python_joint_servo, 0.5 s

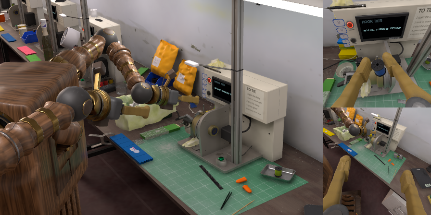R joints 131 64 75 140 122 25 1, 330 -55 433, 23 88 -41, 95 -29 -9, 100. L joints 143 82 12 139 5 88 125, 419 474 231, 71 61 -35, 69 -69 21, 24. Torso joints 323. Camera 636 -1054 881, -19 90 -40, 98 19 -6
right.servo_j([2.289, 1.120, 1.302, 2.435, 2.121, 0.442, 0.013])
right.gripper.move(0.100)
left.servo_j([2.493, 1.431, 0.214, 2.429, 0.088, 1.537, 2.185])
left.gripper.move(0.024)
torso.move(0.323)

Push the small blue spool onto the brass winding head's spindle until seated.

right.servo_j([2.290, 1.120, 1.302, 2.436, 2.120, 0.442, 0.014])
left.servo_j([2.509, 1.441, 0.218, 2.312, 0.091, 1.427, 2.152])
left.gripper.move(0.001)
